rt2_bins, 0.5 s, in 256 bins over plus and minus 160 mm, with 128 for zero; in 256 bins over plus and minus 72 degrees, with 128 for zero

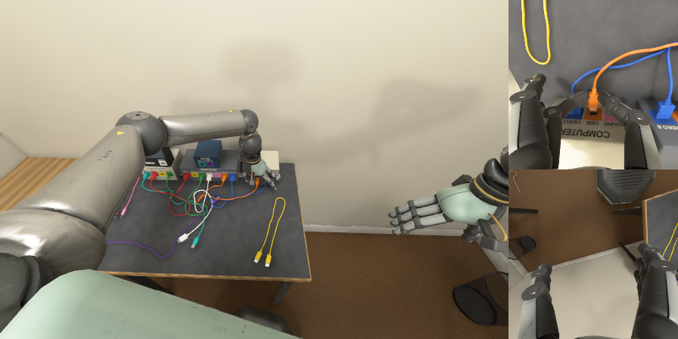R 424 -331 275, 0 0 -100, 0 100 0, 126, tips 0 -75 145, 23 74 147, 0 74 147, -23 74 147. L 622 137 56, 7 -9 -99, -10 99 -10, 11, tips 0 16 144, 23 -77 146, 0 -13 146, -23 -85 142. Base. Camera 131 19 703, 64 17 -75, 25 -97 0

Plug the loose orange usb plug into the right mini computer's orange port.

0 128 128 128 128 128 128 0 128 128 128 128 128 128 128 128 128 128 128 128 133 129 128 130 128 130 255 128 128 128 128 128 127 128 128 128 128 128 128 128 128 128
